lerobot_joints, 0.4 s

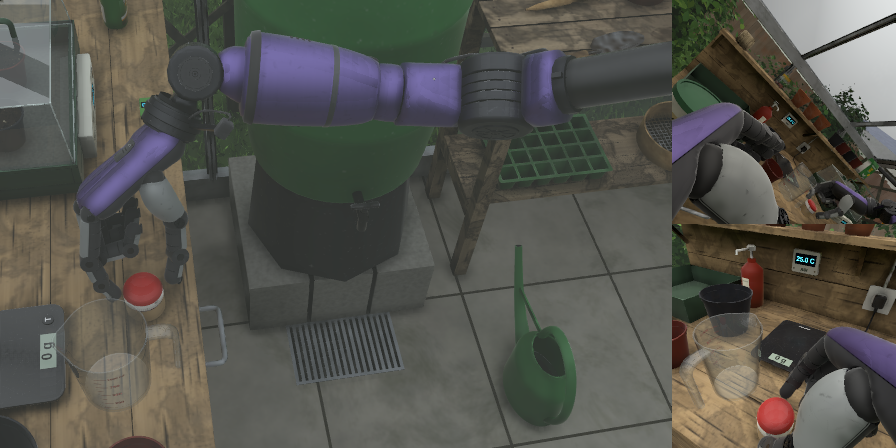R joints 44 28 -10 54 65 -70 -14, 942 -481 945, -9 49 -87, 98 18 0, 42, tips 26 35 217, 27 130 219, 11 76 130, -17 70 116, -38 69 104. L joints 7 40 -34 119 48 -9 75, 650 77 1118, 13 -99 -6, -99 -13 -3, 168, tips 26 18 216, 37 -182 218, 7 -183 219, -22 -184 213, -49 -181 180. Torso joints 630. Camera 866 297 2096, -17 -58 -80, -98 19 7
{"right_j1.pos": 44.4, "right_j2.pos": 28.4, "right_j3.pos": -9.9, "right_j4.pos": 53.9, "right_j5.pos": 65.4, "right_j6.pos": -69.5, "right_j7.pos": -13.9, "right_grip.pos": 25, "right_thumb_x.pos": 26.1, "right_thumb_y.pos": 34.8, "right_thumb_z.pos": 217.4, "right_index_x.pos": 26.8, "right_index_y.pos": 130.0, "right_index_z.pos": 219.0, "right_middle_x.pos": 10.8, "right_middle_y.pos": 75.9, "right_middle_z.pos": 130.4, "right_ring_x.pos": -17.1, "right_ring_y.pos": 70.3, "right_ring_z.pos": 115.7, "right_little_x.pos": -37.5, "right_little_y.pos": 68.6, "right_little_z.pos": 104.3, "left_j1.pos": 7.4, "left_j2.pos": 39.9, "left_j3.pos": -34.4, "left_j4.pos": 118.6, "left_j5.pos": 47.9, "left_j6.pos": -9.1, "left_j7.pos": 75.3, "left_grip.pos": 100, "left_thumb_x.pos": 26.3, "left_thumb_y.pos": 18.5, "left_thumb_z.pos": 216.2, "left_index_x.pos": 36.9, "left_index_y.pos": -182.4, "left_index_z.pos": 218.3, "left_middle_x.pos": 7.0, "left_middle_y.pos": -182.9, "left_middle_z.pos": 219.3, "left_ring_x.pos": -21.9, "left_ring_y.pos": -184.0, "left_ring_z.pos": 212.7, "left_little_x.pos": -49.1, "left_little_y.pos": -180.8, "left_little_z.pos": 180.0, "t1.pos": 629.8}

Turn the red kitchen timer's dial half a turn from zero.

{"right_j1.pos": 44.0, "right_j2.pos": 28.2, "right_j3.pos": -9.9, "right_j4.pos": 54.2, "right_j5.pos": 65.2, "right_j6.pos": -69.2, "right_j7.pos": -13.8, "right_grip.pos": 23, "right_thumb_x.pos": 26.4, "right_thumb_y.pos": 38.7, "right_thumb_z.pos": 217.4, "right_index_x.pos": 26.9, "right_index_y.pos": 127.3, "right_index_z.pos": 219.0, "right_middle_x.pos": 10.8, "right_middle_y.pos": 75.9, "right_middle_z.pos": 129.4, "right_ring_x.pos": -18.1, "right_ring_y.pos": 70.3, "right_ring_z.pos": 115.7, "right_little_x.pos": -36.5, "right_little_y.pos": 68.6, "right_little_z.pos": 104.3, "left_j1.pos": 7.4, "left_j2.pos": 39.9, "left_j3.pos": -34.4, "left_j4.pos": 118.5, "left_j5.pos": 47.9, "left_j6.pos": -9.1, "left_j7.pos": 75.3, "left_grip.pos": 100, "left_thumb_x.pos": 26.3, "left_thumb_y.pos": 18.5, "left_thumb_z.pos": 216.2, "left_index_x.pos": 36.9, "left_index_y.pos": -182.3, "left_index_z.pos": 218.3, "left_middle_x.pos": 7.0, "left_middle_y.pos": -182.9, "left_middle_z.pos": 219.3, "left_ring_x.pos": -21.9, "left_ring_y.pos": -184.0, "left_ring_z.pos": 212.7, "left_little_x.pos": -49.1, "left_little_y.pos": -180.7, "left_little_z.pos": 180.0, "t1.pos": 629.9}
